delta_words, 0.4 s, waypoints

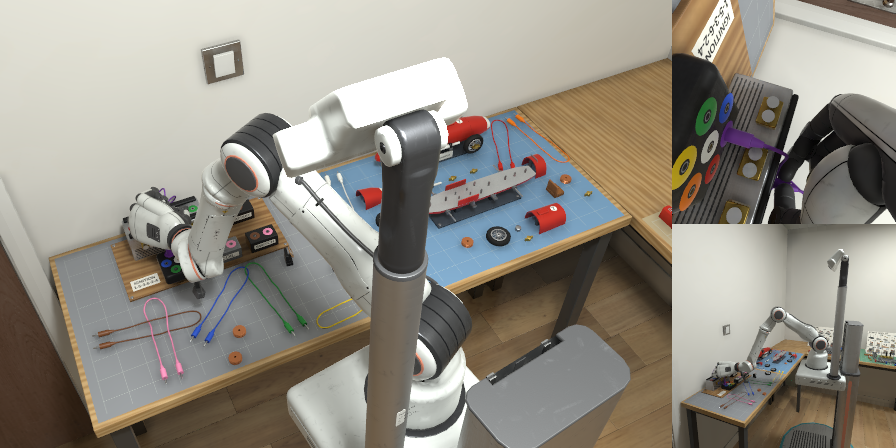R -395 1172 1163, 4 37 93, -99 -7 8, 0, tips 22 53 155, 26 77 158, 9 64 88, -14 61 79, -31 59 72. Base. Camera 1269, -1 73 69, 100 1 0

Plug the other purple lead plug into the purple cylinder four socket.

R right 2 down 14 near 2 tipleft 1t506526485i506475483m500500500r500500500l500500500 B500500500
